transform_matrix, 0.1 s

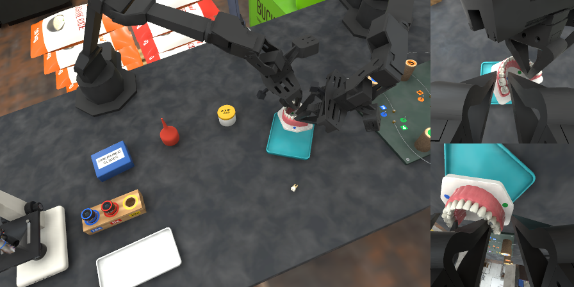R 371 54 82, 13 45 -88, -97 -11 -20, 26. L 431 45 104, -32 -56 -77, -84 54 -4, 16. Camera 824 -175 663, -56 1 -83, 22 97 -13
right matrix: 0.182 -0.974 0.132 0.371 -0.888 -0.105 0.449 0.054 -0.423 -0.199 -0.884 0.082; gripper: 0.026
left matrix: -0.438 -0.841 -0.317 0.431 -0.631 0.540 -0.557 0.045 0.640 -0.044 -0.767 0.104; gripper: 0.016

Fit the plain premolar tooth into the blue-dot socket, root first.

right matrix: 0.182 -0.974 0.132 0.371 -0.888 -0.105 0.448 0.054 -0.423 -0.199 -0.884 0.082; gripper: 0.016
left matrix: -0.435 -0.842 -0.317 0.433 -0.638 0.538 -0.552 0.047 0.635 -0.038 -0.771 0.108
